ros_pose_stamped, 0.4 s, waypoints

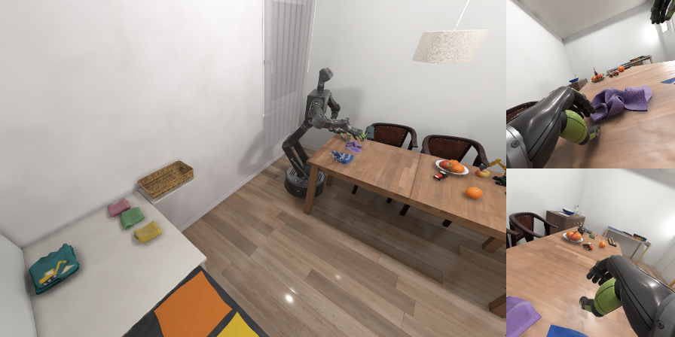R 468 -241 962, 37 28 -88, 92 -21 32, 37, tips 15 21 124, 21 73 125, 4 73 125, -13 74 122, -28 75 110. L 374 91 776, 57 -41 -71, -78 1 -63, 22, tips 15 -28 124, 21 -65 125, 4 -66 125, -12 -67 122, -28 -68 109. Base. Camera 353 -2049 1774, -39 71 -58, 89 46 -4
right_pose: {position: {x: 0.4682, y: -0.2411, z: 0.9620}, orientation: {x: 0.739, y: 0.629, z: 0.241, w: 0.013}}
right_gripper: {position: 0.0367}
right_thumb: {thumb_x: 0.0150, thumb_y: 0.0211, thumb_z: 0.1239}
right_index: {index_x: 0.0211, index_y: 0.0729, index_z: 0.1250}
right_middle: {middle_x: 0.0038, middle_y: 0.0727, middle_z: 0.1250}
right_ring: {ring_x: -0.0127, ring_y: 0.0737, ring_z: 0.1216}
right_little: {little_x: -0.0278, little_y: 0.0753, little_z: 0.1095}
left_pose: {position: {x: 0.3744, y: 0.0905, z: 0.7758}, orientation: {x: -0.599, y: 0.706, z: -0.368, w: 0.089}}
left_gripper: {position: 0.0222}
left_thumb: {thumb_x: 0.0151, thumb_y: -0.0283, thumb_z: 0.1241}
left_index: {index_x: 0.0209, index_y: -0.0653, index_z: 0.1251}
left_middle: {middle_x: 0.0041, middle_y: -0.0657, middle_z: 0.1251}
left_ring: {ring_x: -0.0124, ring_y: -0.0665, ring_z: 0.1218}
left_little: {little_x: -0.0279, little_y: -0.0684, little_z: 0.1089}
base: {forward: 0.0000, left: 0.0000, turn_left: 0.000}

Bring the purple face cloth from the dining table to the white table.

right_gripper: {position: 0.0369}
right_thumb: {thumb_x: 0.0147, thumb_y: 0.0212, thumb_z: 0.1239}
right_index: {index_x: 0.0211, index_y: 0.0729, index_z: 0.1249}
right_middle: {middle_x: 0.0038, middle_y: 0.0728, middle_z: 0.1249}
right_little: {little_x: -0.0277, little_y: 0.0755, little_z: 0.1095}
left_pose: {position: {x: 0.3908, y: 0.0866, z: 0.7748}, orientation: {x: -0.599, y: 0.706, z: -0.368, w: 0.089}}
left_gripper: {position: 0.0223}
left_thumb: {thumb_x: 0.0152, thumb_y: -0.0280, thumb_z: 0.1242}
left_index: {index_x: 0.0209, index_y: -0.0658, index_z: 0.1252}
left_middle: {middle_x: 0.0041, middle_y: -0.0662, middle_z: 0.1251}
left_ring: {ring_x: -0.0124, ring_y: -0.0669, ring_z: 0.1218}
left_little: {little_x: -0.0278, little_y: -0.0689, little_z: 0.1089}
